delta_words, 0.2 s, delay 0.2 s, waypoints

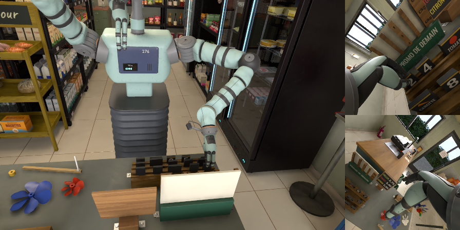R -140 161 658, 0 100 0, 14 0 -99, 81, tips 13 -10 103, 18 89 104, 3 90 105. L 177 610 618, 3 98 -19, -15 19 97, 8, tips 13 -28 104, 18 -49 105, 4 -48 106. Base. Camera 701, 3 53 85, 100 -5 0

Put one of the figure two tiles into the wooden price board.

R right 1 down 1 tipaway 0 L left 1 up 53 near 5 tipaway 0 close 8t501490497i500506498m500504498 B500500500
